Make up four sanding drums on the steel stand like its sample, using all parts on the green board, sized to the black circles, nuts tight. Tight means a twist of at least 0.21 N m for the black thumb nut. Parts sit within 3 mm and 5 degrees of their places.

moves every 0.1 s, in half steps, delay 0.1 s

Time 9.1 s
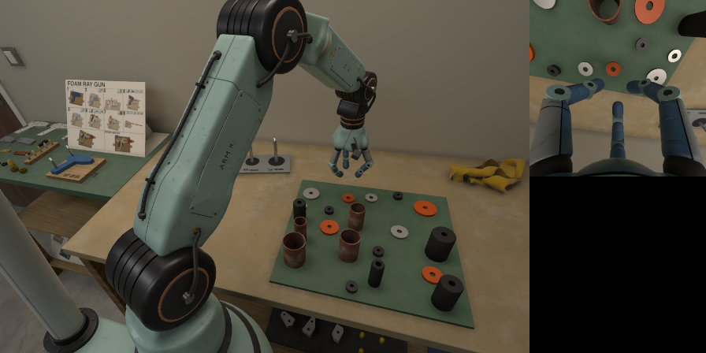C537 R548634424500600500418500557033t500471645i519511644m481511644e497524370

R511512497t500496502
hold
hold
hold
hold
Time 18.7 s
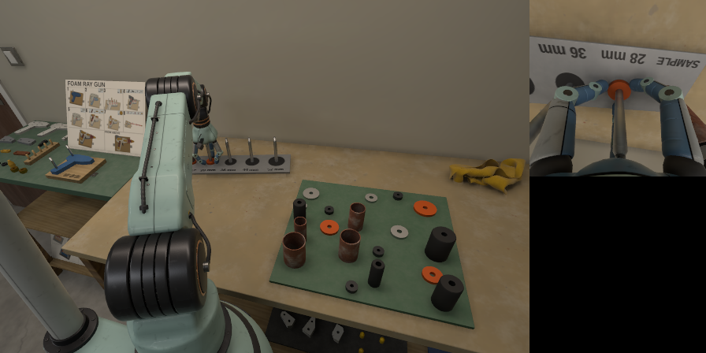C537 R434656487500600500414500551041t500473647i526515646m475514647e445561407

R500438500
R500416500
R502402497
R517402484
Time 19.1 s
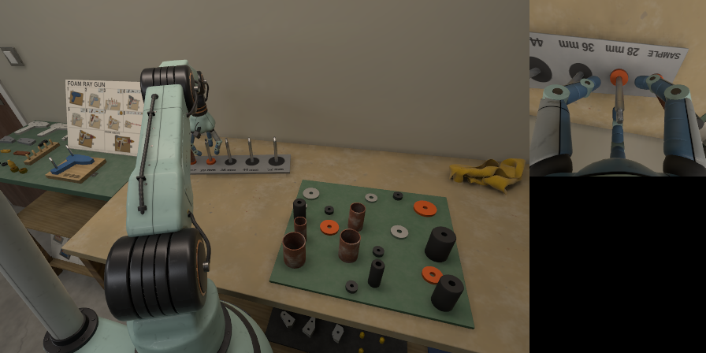C537 R434642487500600501414500551057t500464647i532518646m468518647e445554404

R534418467498498499500
R557452448498496499500
R574482433499496502500
R580500427499496502500
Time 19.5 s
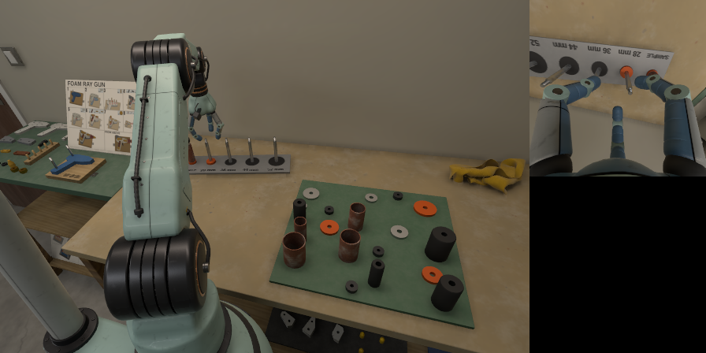C537 R441626481500600501413500550057t500464647i532518646m468518647e449539397

R580504427498496499500
R580506427498496499500
R580506427498496499500
R581506425498496499500
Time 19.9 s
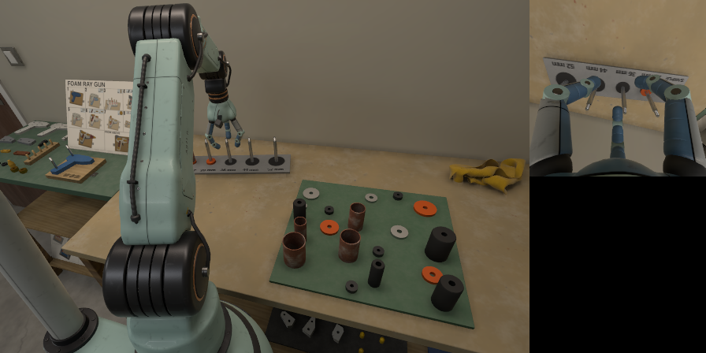C537 R459626465500600501412499547057t500464647i532518646m468518647e458525386

R581506425498496499500
R578506426498496499500
R581506425498496499500
R581506425498496499500
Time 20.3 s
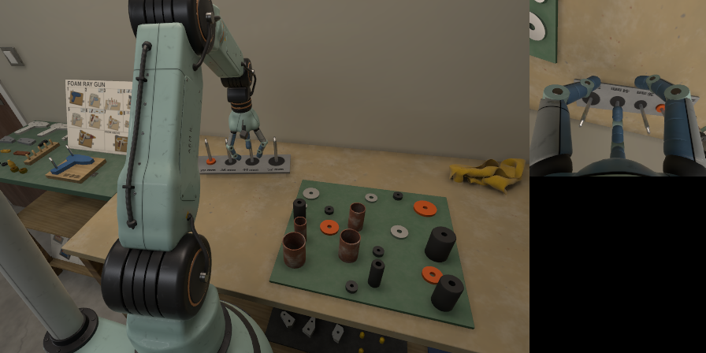C537 R477628448500600501410499545057t500464647i532518646m468518647e465517377

R580506427498496499500
R580506427498496499500
R581506425498496499500
R581506425498496499500
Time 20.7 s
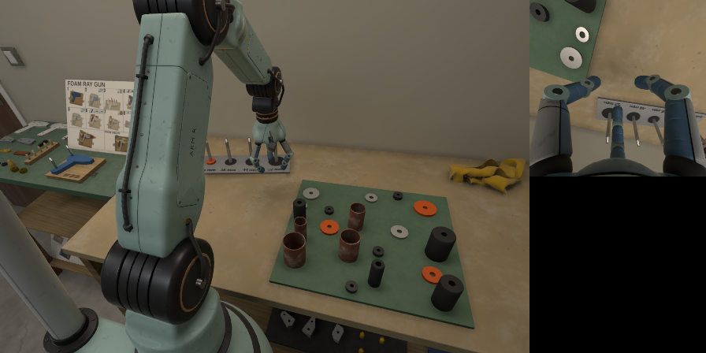C537 R495629432499600500409499542057t500464647i532518646m468518647e472512368

R581506425498496499500
R580506427498496499500
R580506427498496499500
R581508425499496497500
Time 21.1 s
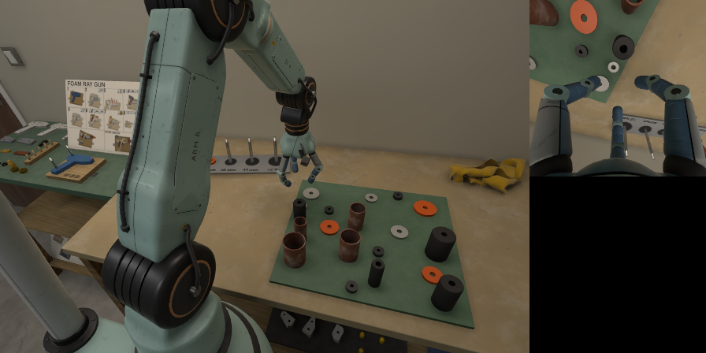C537 R513630416499600500408499539057t500464647i532518646m468518647e479510362

R580508427499496497500
R579506424498496499500
R580506427498496499500
R583506426498496499500
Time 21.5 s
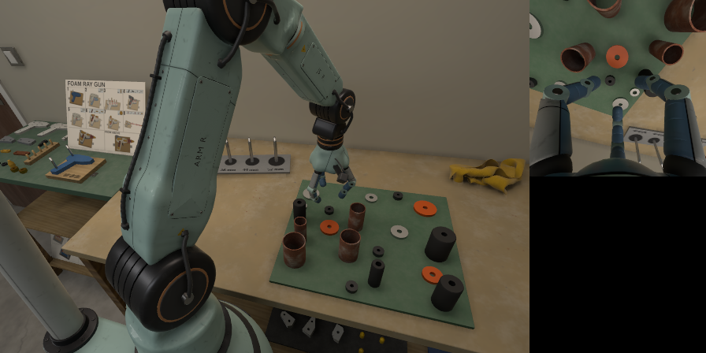C537 R531632400499600500407499536057t500464647i532518646m468518647e486509356

R580506427498496499500
R578506426498496499500
R580506427499496497500
R581506425499496497500
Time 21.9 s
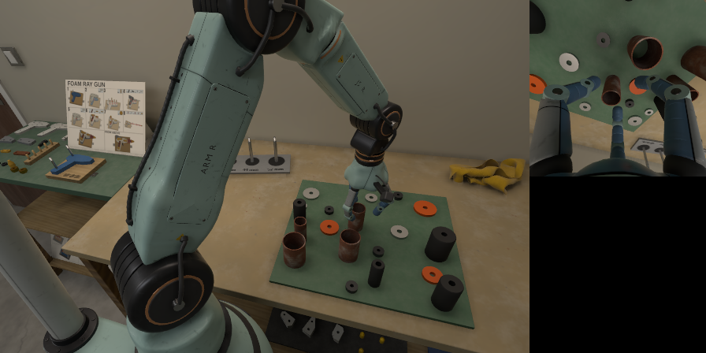C537 R549633384499600500406499533057t500464647i532518646m468518647e495511351

R580506427498496499500
R580508427498496499500
R580508427498496499500
R572506432498496499500
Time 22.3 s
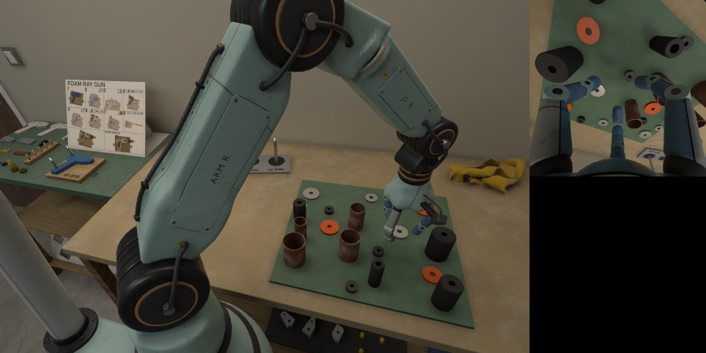C537 R567635368499600500405499530057t500464647i532518646m468518647e505515346

R562504441
R546504460499498497500
R530504474
R513502487
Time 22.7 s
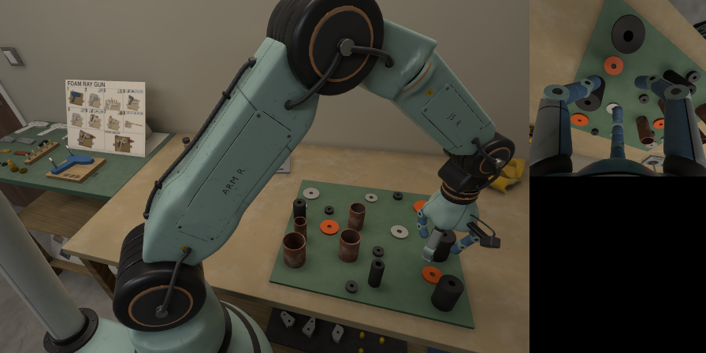C537 R581636356500600500404500528057t500464647i532518646m468518647e514520341

R502500497500500500500
hold
hold
hold
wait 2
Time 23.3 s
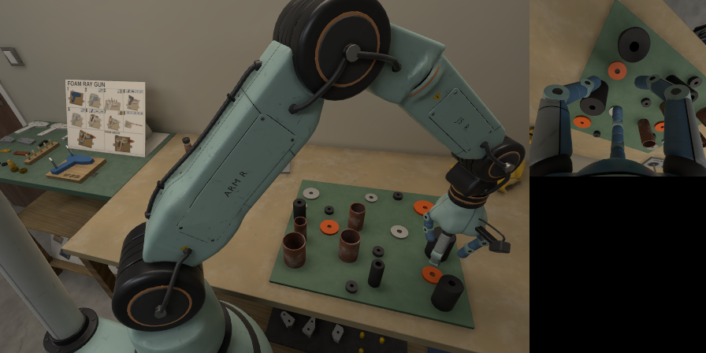C537 R583636354500600500404500527057t500464647i532518646m468518647e515521340

R502518501
R504540500
R503560499
R502568501
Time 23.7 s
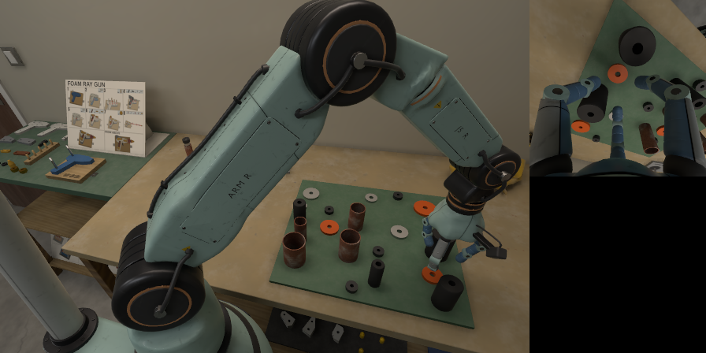C537 R583642354500600500404500527057t500464647i532518646m468518647e517523341

R499566502
R500554500
R500536500
R500522500
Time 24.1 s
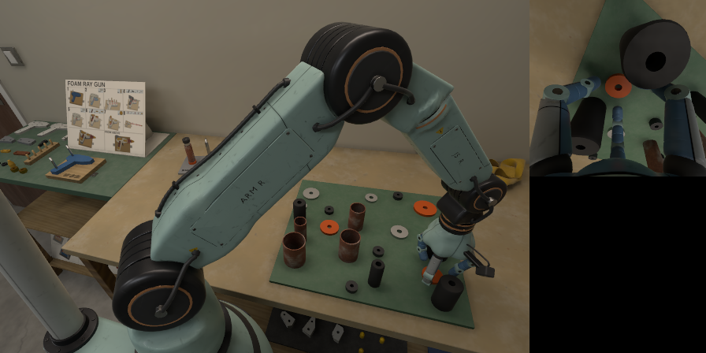C537 R583655354500600500404500527057t500464647i532518646m468518647e523530342

R500514500
R500510500
R500506500
hold
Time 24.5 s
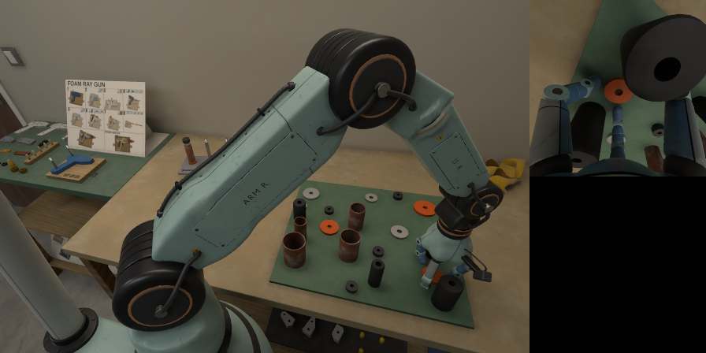C537 R583658355500600500404500527057t500464647i532518646m468518647e524532343

hold
Rt500506499i496498500m504498500
hold
Rt500506500
Rt500504500i496498500m504498500
Rt500504500i496498500m504498500
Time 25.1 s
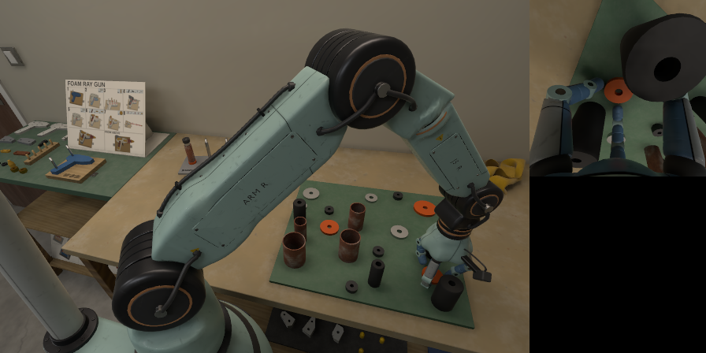C537 R583658355500600500404500527049t500469646i529516646m470517647e524532343

Rt500505500i496498500m504498500
Rt500505500i496498500m504498500
Rt500505500i496498500m504498500
Rt500499500i499500500m504498500
